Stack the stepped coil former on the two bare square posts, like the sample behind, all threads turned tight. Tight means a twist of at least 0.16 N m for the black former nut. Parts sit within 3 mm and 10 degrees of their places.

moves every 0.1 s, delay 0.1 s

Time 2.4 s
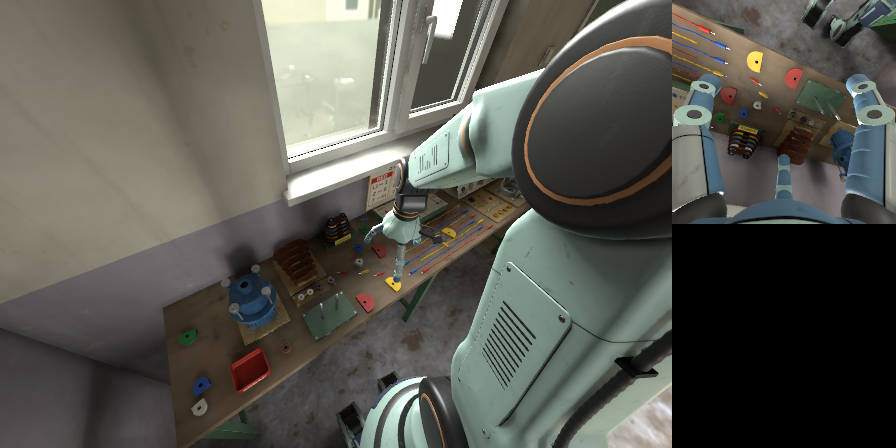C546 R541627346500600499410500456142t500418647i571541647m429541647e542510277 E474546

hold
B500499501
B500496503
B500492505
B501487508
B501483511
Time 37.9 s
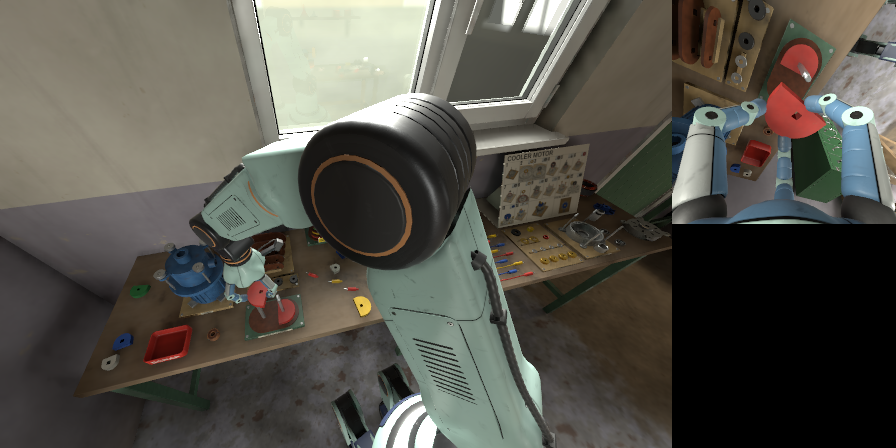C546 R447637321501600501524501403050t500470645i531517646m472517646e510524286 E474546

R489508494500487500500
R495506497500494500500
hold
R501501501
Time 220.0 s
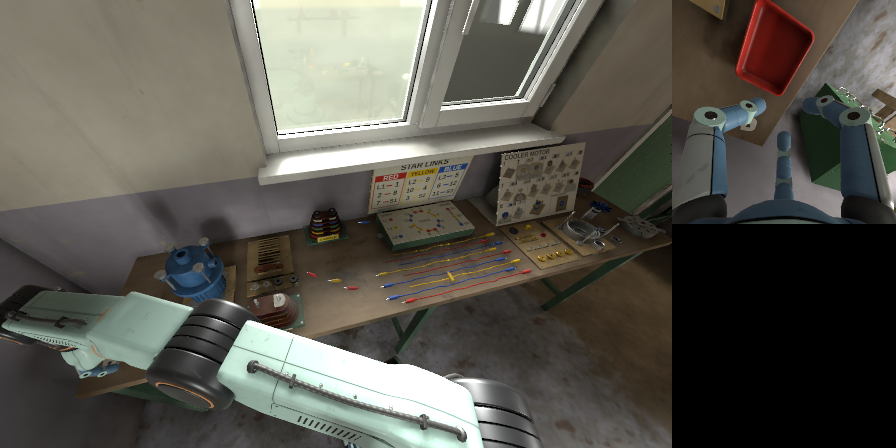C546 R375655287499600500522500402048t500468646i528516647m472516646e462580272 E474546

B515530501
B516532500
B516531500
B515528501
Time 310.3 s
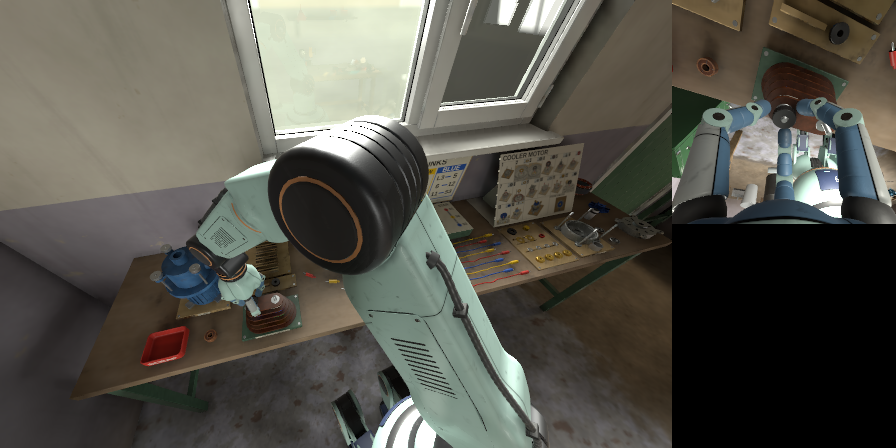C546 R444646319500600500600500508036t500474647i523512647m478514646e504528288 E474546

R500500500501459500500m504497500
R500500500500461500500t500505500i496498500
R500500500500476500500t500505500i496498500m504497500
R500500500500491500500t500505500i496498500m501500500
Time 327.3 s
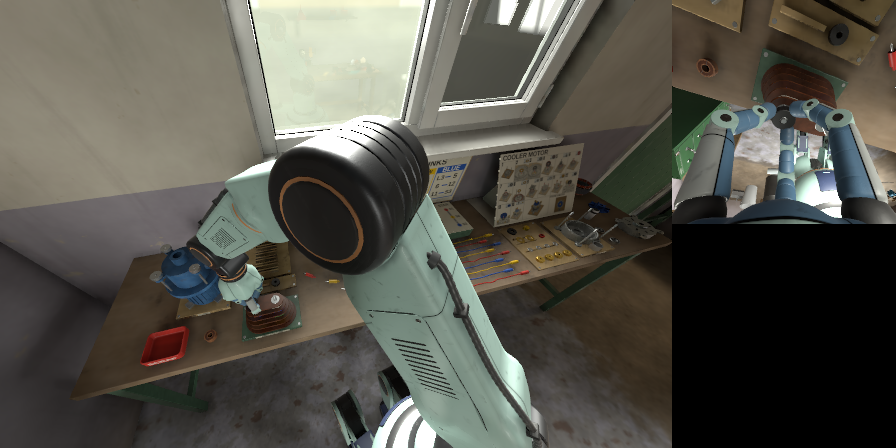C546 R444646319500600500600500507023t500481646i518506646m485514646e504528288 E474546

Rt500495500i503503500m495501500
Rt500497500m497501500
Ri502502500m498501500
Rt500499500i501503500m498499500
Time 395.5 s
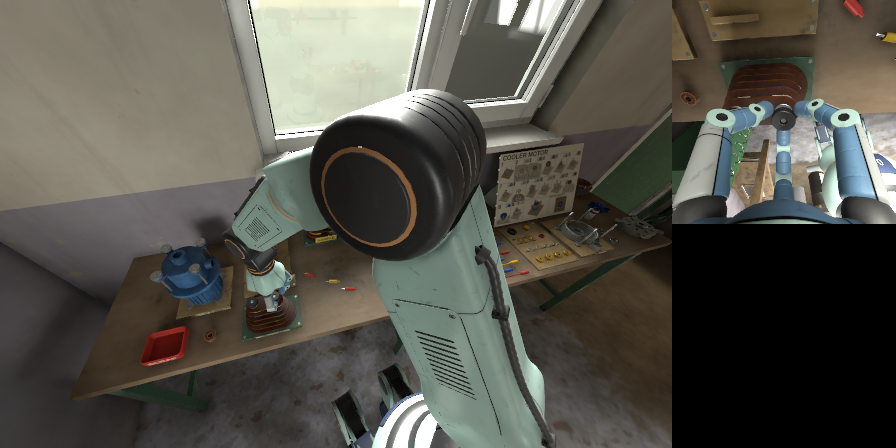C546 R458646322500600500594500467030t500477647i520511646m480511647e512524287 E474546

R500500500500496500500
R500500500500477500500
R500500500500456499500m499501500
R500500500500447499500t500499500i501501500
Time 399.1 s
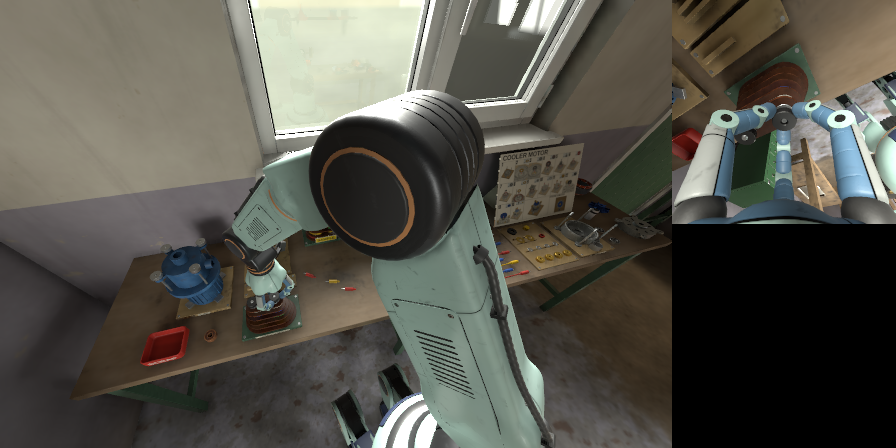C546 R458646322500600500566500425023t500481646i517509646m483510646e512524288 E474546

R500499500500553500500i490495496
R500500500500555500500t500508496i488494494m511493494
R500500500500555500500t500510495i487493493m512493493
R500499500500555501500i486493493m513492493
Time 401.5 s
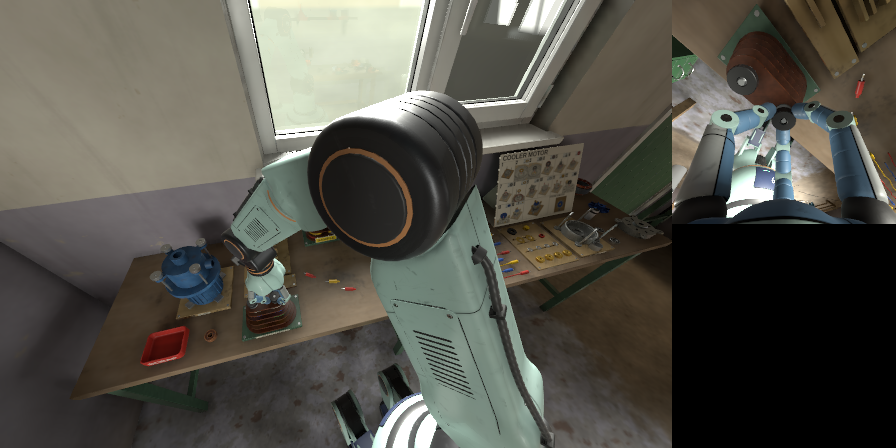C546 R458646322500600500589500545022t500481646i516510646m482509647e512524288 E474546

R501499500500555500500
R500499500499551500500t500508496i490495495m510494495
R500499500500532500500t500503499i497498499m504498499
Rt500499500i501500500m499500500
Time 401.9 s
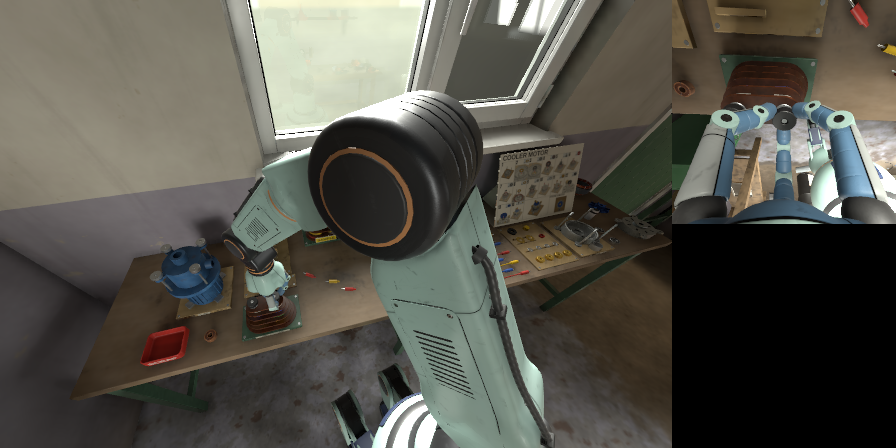C546 R458646322500600500596500471023t500482646i516510647m482509647e512524288 E474546

R500500500t500497500i503502500m497501500
R500500500500500500500t500496500i503502500m496502500
hold
Ri502501500m499501500
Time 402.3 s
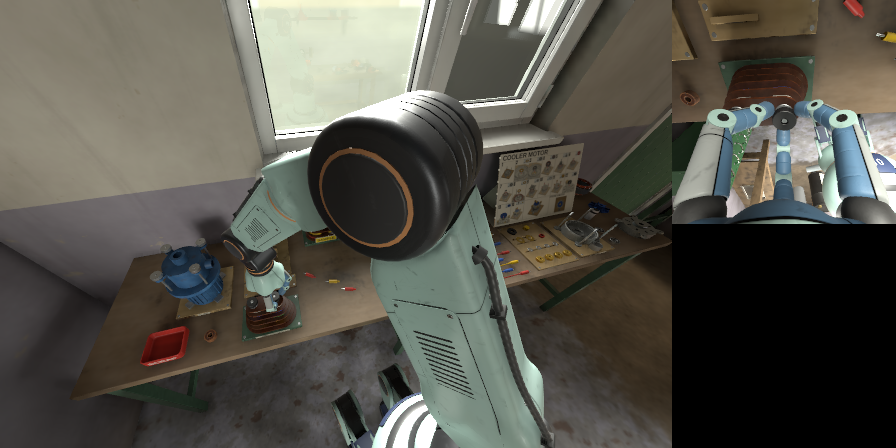C546 R458646322500600500594500467030t500478646i519511647m479511647e512524288 E474546

Rt500498500
R501500500500496500500
R501500500500477500500m500501500
R500500500500456500500i501500500
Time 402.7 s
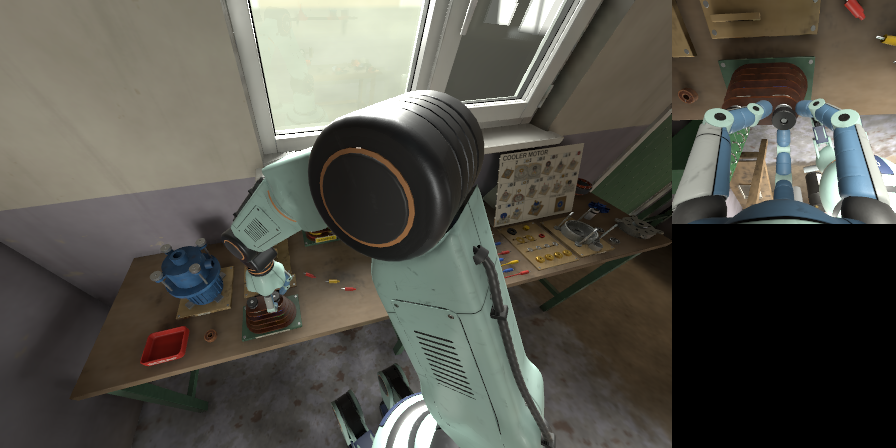C546 R458646322500600500597500474033t500476647i521512647m479512647e512524288 E474546

R499500500500447500500
R500500500500446500500
R500500500500445500500
R500500500500445500500
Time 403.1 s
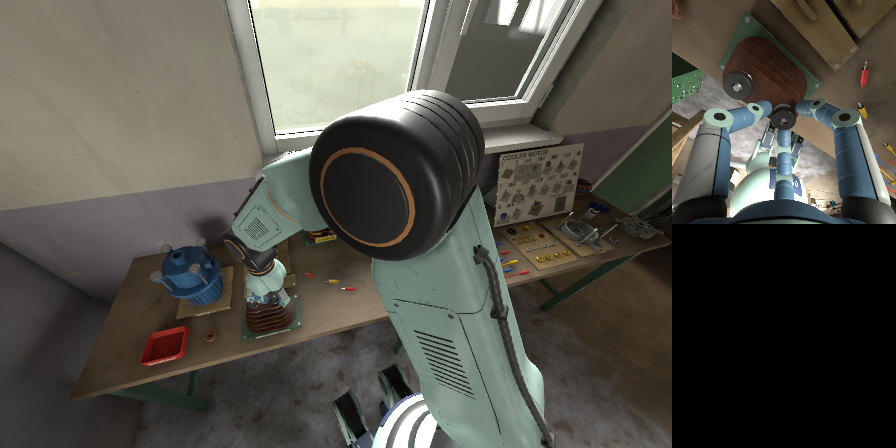C546 R458646322500600500587500550034t500475647i521512647m479512647e512524288 E474546

R500500500501445499500
R500500500501446499500
R500500500500445500500
R500500500500445500500
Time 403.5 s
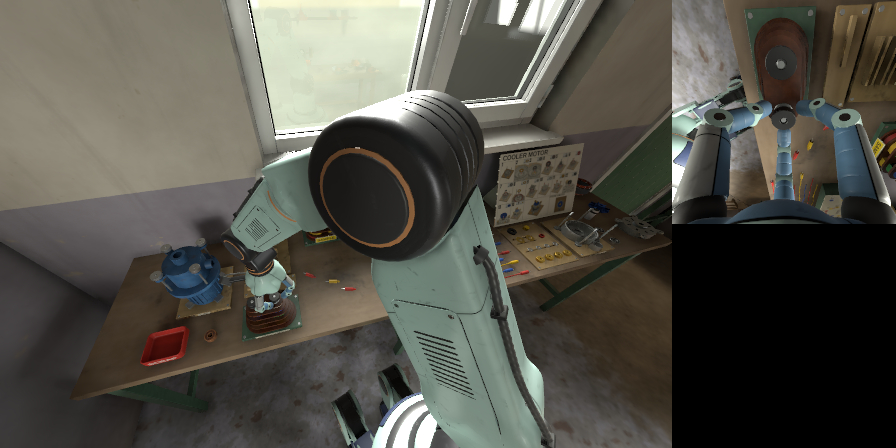C546 R458646322500600500521500598034t500475647i521512647m479513647e512524288 E474546

R500500500500445500500
R500500500500446499500
R500500500501445499500
R500500500500444500500
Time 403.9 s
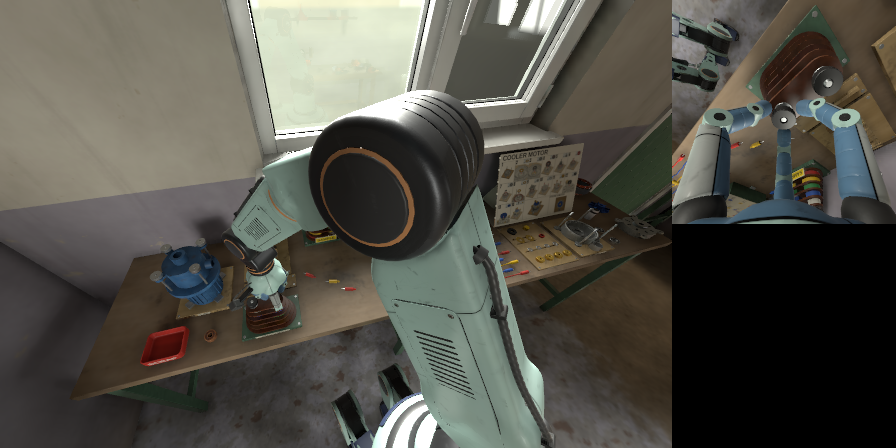C546 R458646322500600500442500581034t500475647i521512647m479513647e512524288 E474546

R500500500500445500500
R500500501500445500500
R500500500501445499500
R500500500501445499500
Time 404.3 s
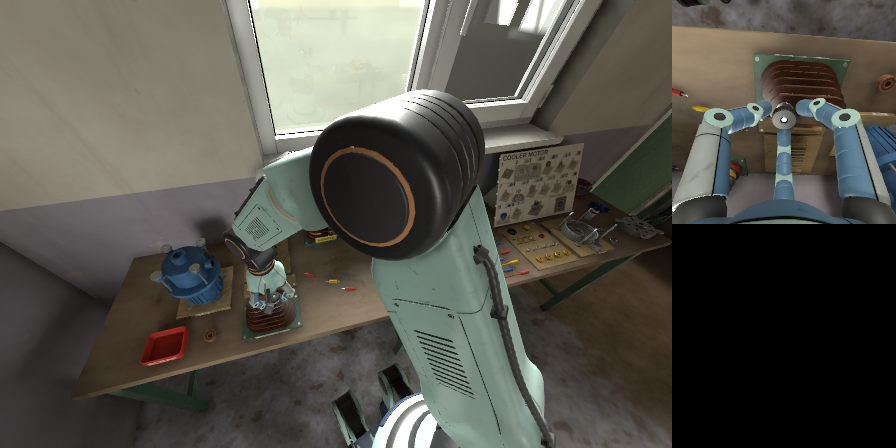C546 R458646322500600500401500511034t500475647i521512647m479513647e512524288 E474546

R500500500500445500500
R500500500500446500500
R500500500500445499500
R500500500501445499500
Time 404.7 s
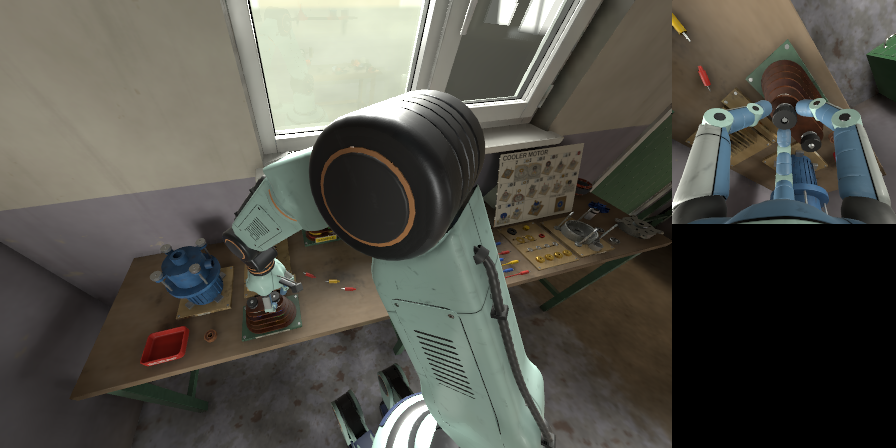C546 R458646322500600500425500434034t500475647i521512647m479513647e512524288 E474546

R500500500501445500500
R500500500500445500500
R500500500500445500500
R500500500500445500500t500505500i495497500m505497500
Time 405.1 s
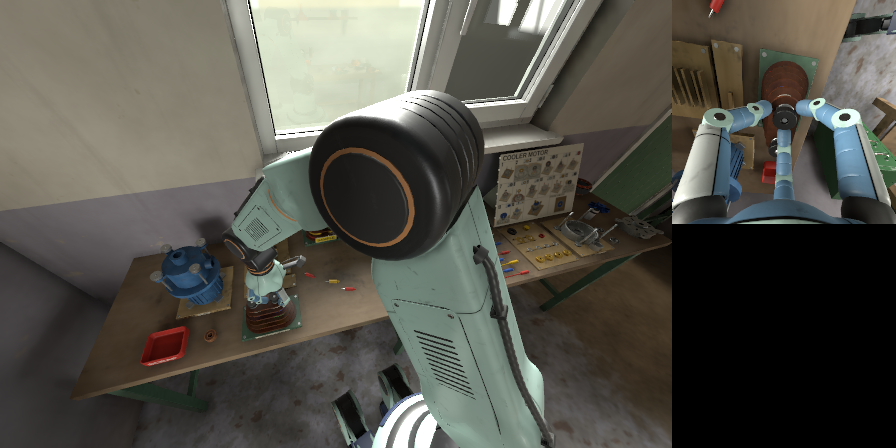C546 R458646322500600500499500400034t500475647i521512647m479513647e512524288 E474546

R500500500501446499500
R500500500501449499500t500505500i495497500m505497500
R500500500500468500500t500505500i495497499m501499499
R500500500t500501500i498499499m503499499
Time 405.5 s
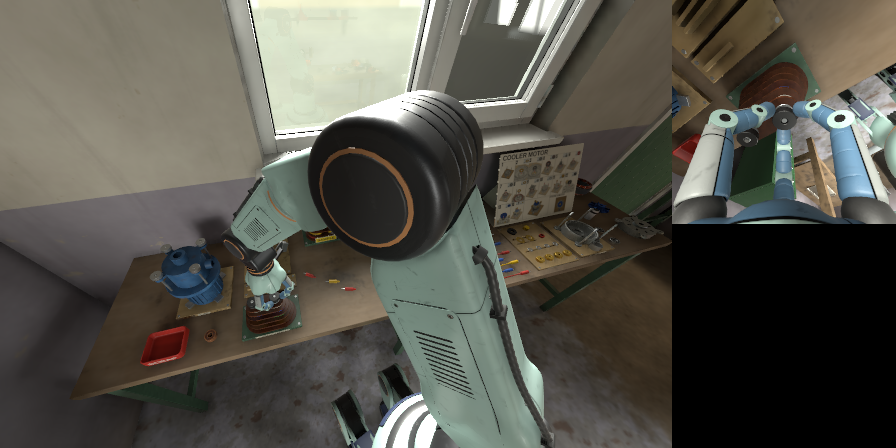C546 R458646322500600500568500427025t500480647i518510647m482510648e512524288 E474546

Rt500504498i493496497m508496497
R500500500500500500500t500508496i489492494m514493494
R500500500t500509495i488492493m514493493
R500500500500504500500t500509496i488492493m514493493
R500500500500523500500
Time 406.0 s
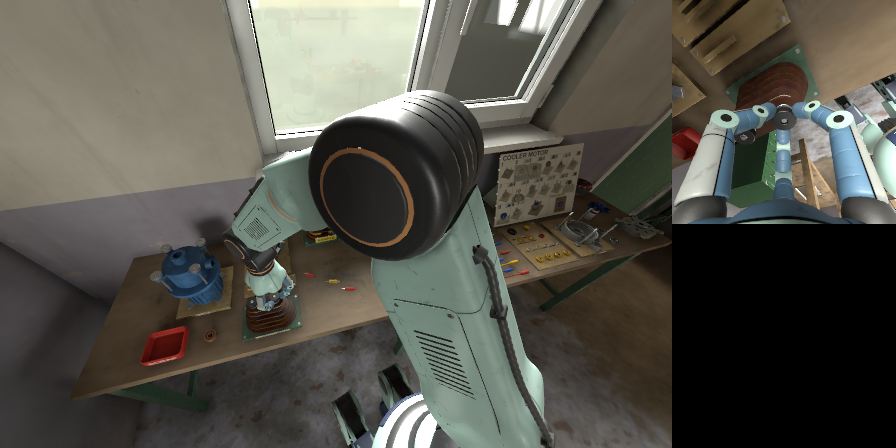C546 R458646322500600500571500429022t500481646i516510647m483509647e512524288 E474546

R500500500500544500500m514493493
R500500500500553500500t500509496i487493493
R500499500500554501500t500510496i486492493m514492493
R500499500500555501500
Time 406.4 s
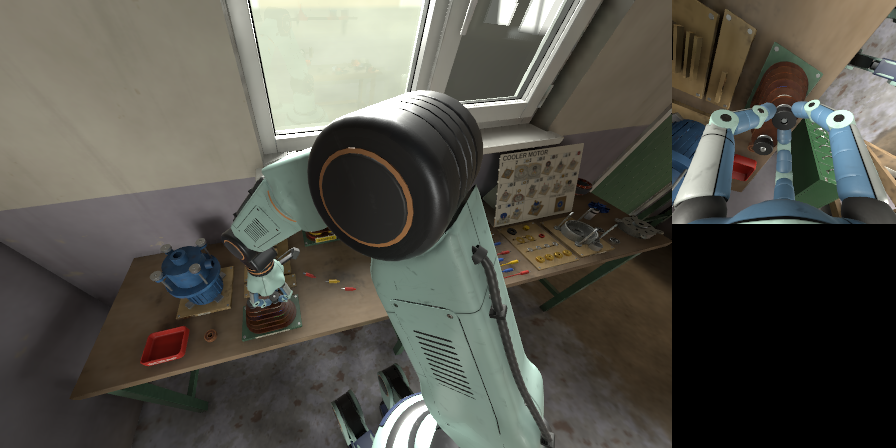C546 R458646322500600500514500401022t500481646i517509646m484510647e512524288 E474546

R500500500499555500500i485493493
R500500500499556500500
R500499500500555500500
R500499500500555500500
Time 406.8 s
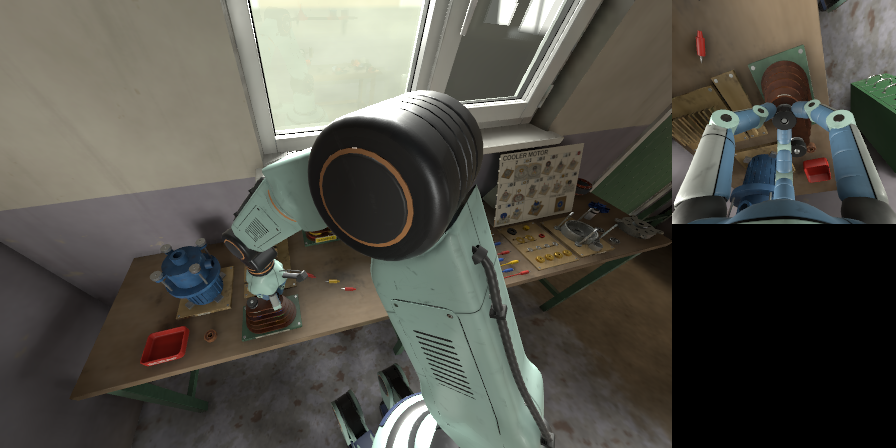C546 R458646322500600500436500423022t500481646i517509647m484510647e512524288 E474546

R500500500500555501500
R500500500500555501500t500510495m513491493
R500499500499555501500
R500499501499555500500
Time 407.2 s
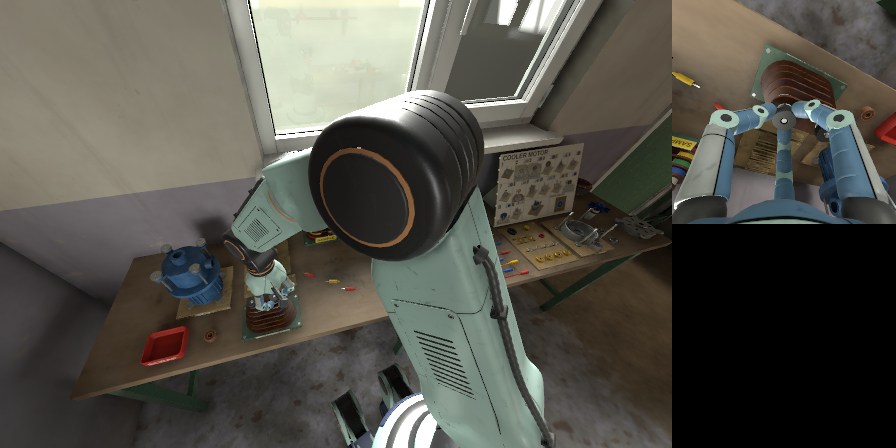C546 R458646322500600500400500496022t500481646i517509647m484510647e512524288 E474546

R500499501500555500500
R499499500500555501500
R500499500500555501500
R500499500500555500500
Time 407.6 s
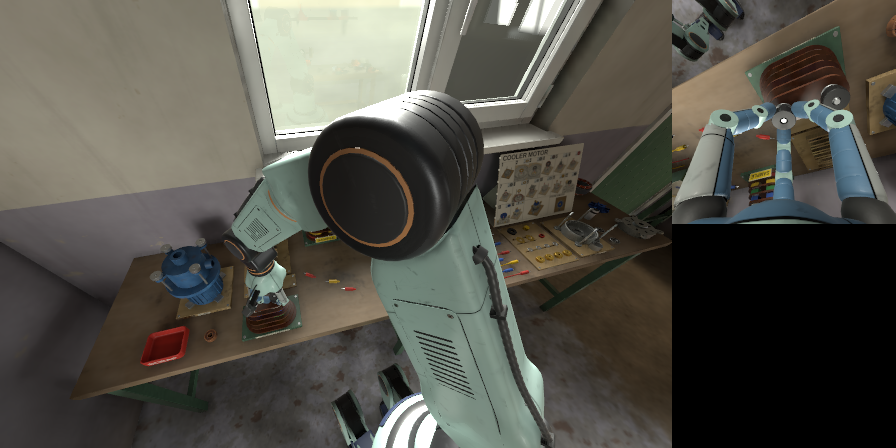C546 R458646322500600500430500571022t500481646i517508647m484509647e512524288 E474546

R500499500500555500500
R500499501500555501500
R500499501500555501500
R500499500499555501500
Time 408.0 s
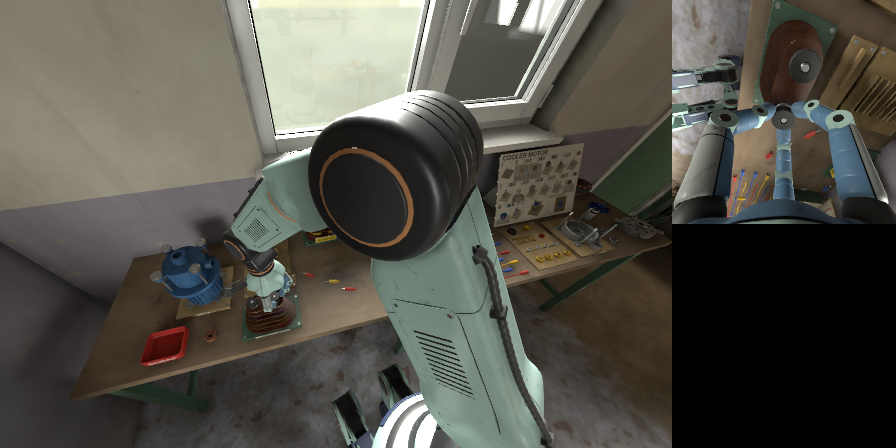C546 R458646322500600500506500600022t500481646i517508647m483509647e512524288 E474546

R500499500499555501500
R500499500500555500500
R500499500500555500500
R500499500500555500500
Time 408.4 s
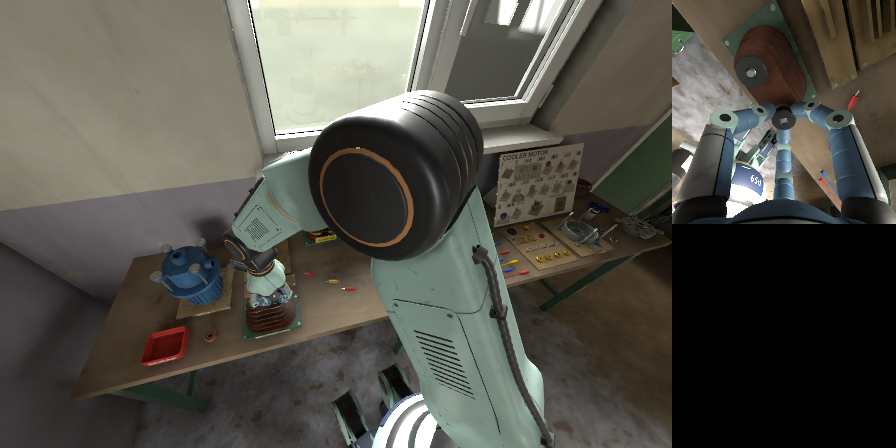C546 R458646322500600500578500563022t500481646i517509647m483509647e512524288 E474546

R500499500500555500500
R500499500500555501500
R500499501500551501500t500508497i489495495m510493495
R500499501500532500500t500503499i496498499m503498499
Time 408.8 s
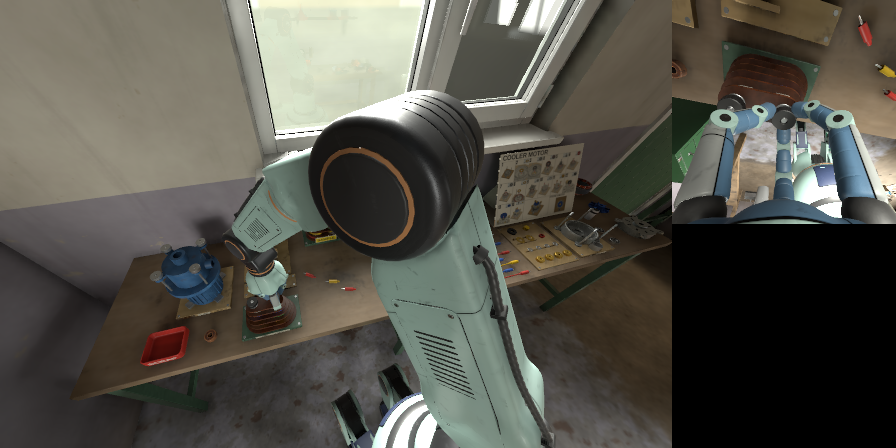C546 R458647322500600500599500485022t500481646i517509647m483509647e512524288 E474546

R500500500500511500500t500499500i501500500m499500500
R500500500t500497500i503501500m498502500
Rt500496500i504502500m497502500
hold
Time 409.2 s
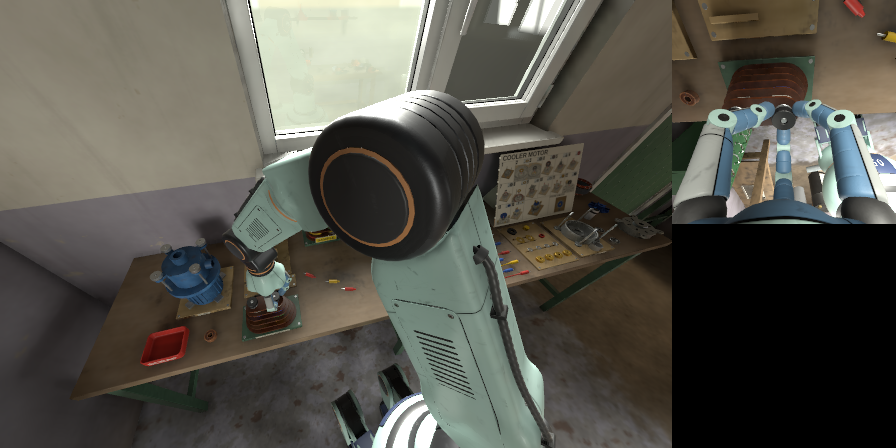C546 R458646322500600500594500467027t500479646i518510647m481510647e512524288 E474546

Rt500499500i503502500m498501500
Rt500499500m499501499
R500500500500496500500
R500500500500477500500
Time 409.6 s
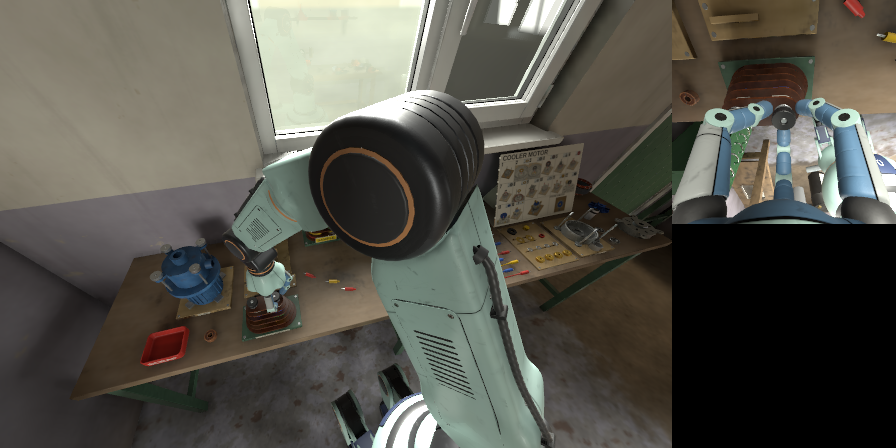C546 R458646322500600500595500468032t500476646i522512647m479512647e512524288 E474546

R500500500500457499500i500501500
R500500500500448499500
R500500500500445500500
R500500500500445500500
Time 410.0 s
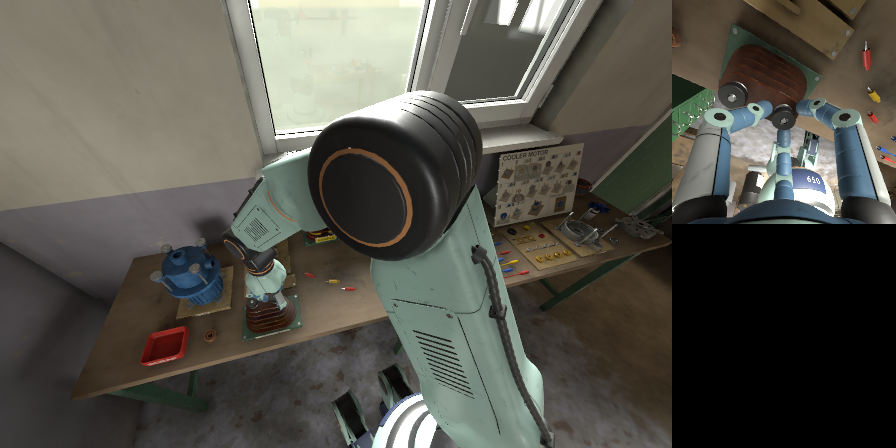C546 R458646322500600500595500531033t500476646i522512647m479512646e512524288 E474546

R500500500500446500500
R500500500500445500500
R500500500501445500500
R500500500501444500500
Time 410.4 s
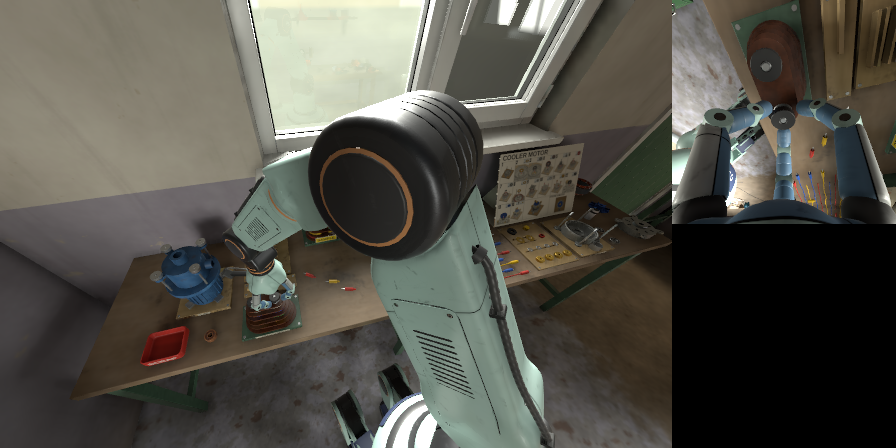C546 R458646322500600500541500591033t500476646i522512647m479512646e512524288 E474546

R500500500500445499500
R500500500500445499500
R500500500500445500500
R500500500500445500500
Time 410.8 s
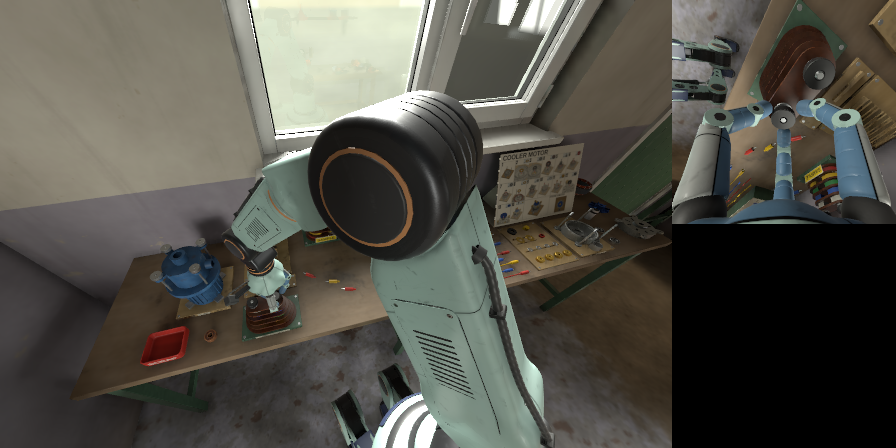C546 R458646322500600500459500591033t500476646i522512647m479512646e512524288 E474546

R500500500501445500500
R500500500501445500500
R500500500500446499500
R500500500500446499500
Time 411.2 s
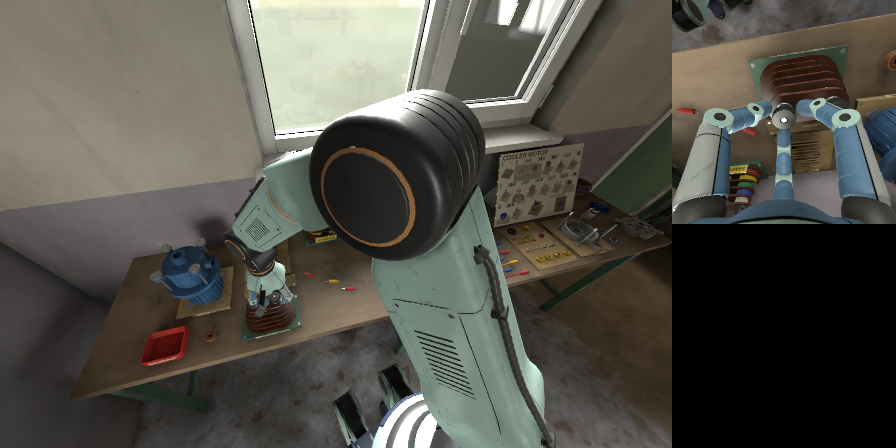C546 R458646322500600500405500531033t500476646i522512647m479512646e512524288 E474546

R499500500500445500500
R500500500501445500500
R500500500501445499500
R500500500500445499500
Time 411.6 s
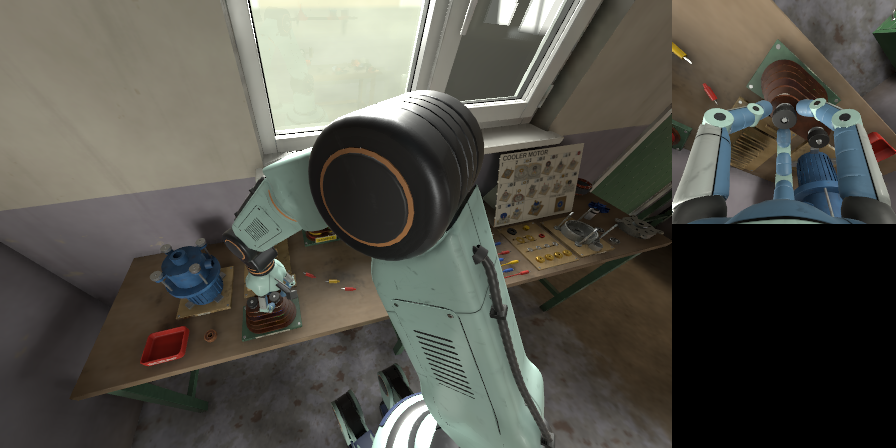C546 R458646322500600500413500450033t500476646i522512647m479512646e512524288 E474546

R500500500500446500500
R500500500500446500500
R500500500501445500500
R500500500501444500500
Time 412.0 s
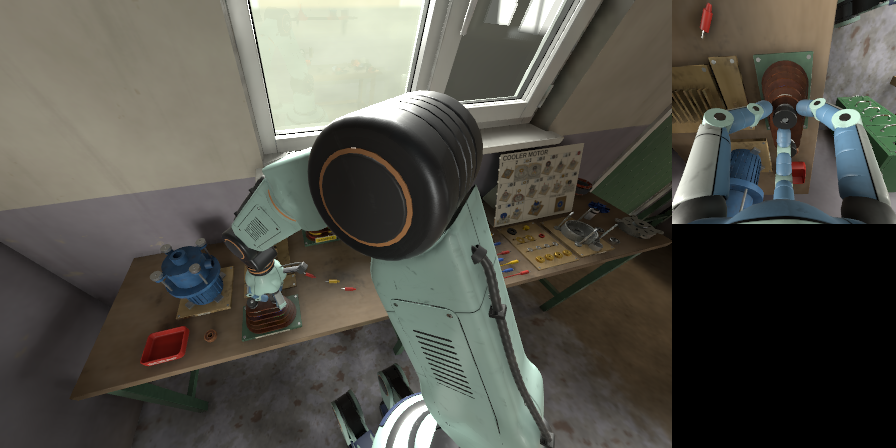C546 R458646322500600500478500402033t500476646i522512647m479512646e512524288 E474546

R500500500501445499500t500505500i495497499m504498500
R500500500500445499500
R500500500500450500500
R500500500500468500500t500505500i499500500m504498500
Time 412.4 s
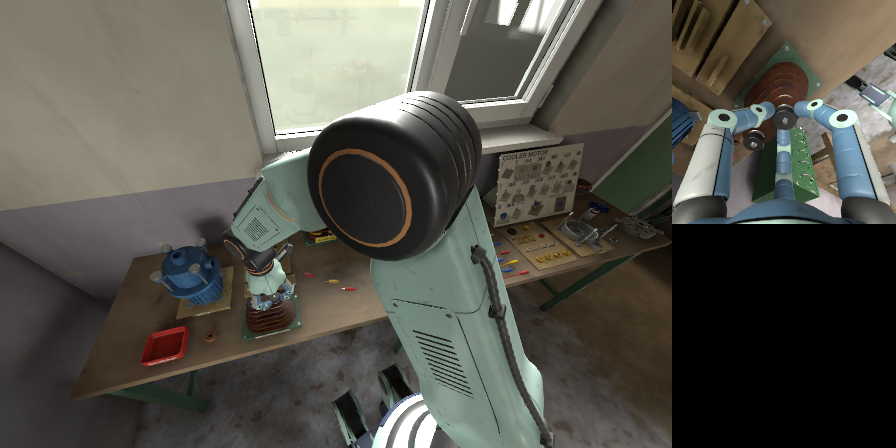C546 R458646322500600500557500418026t500480646i518511646m481511647e512524288 E474546

R500500500500489500500t500505500i501500500m500501500
Rt500502499i496498499m504498499
Rt500505497i490494496m509495496
R501500499500504500500t500510494i485491492m516491492
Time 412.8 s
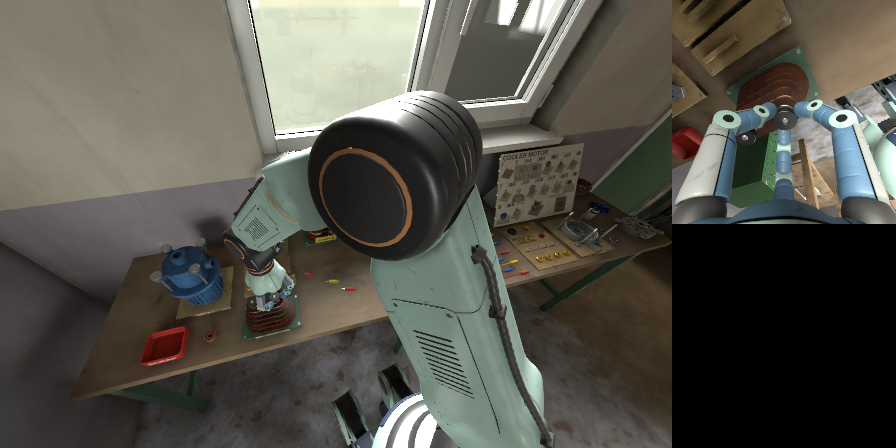C546 R458646322500600500571500430025t500482647i518511647m482511647e512524288 E474546

R500500499500523500500t500516491i479487487m522488486
R500500500500544500500t500518490i478487486m523488485
R500500500500553500500i477489486m522487486
R500499500500555501500t500517491
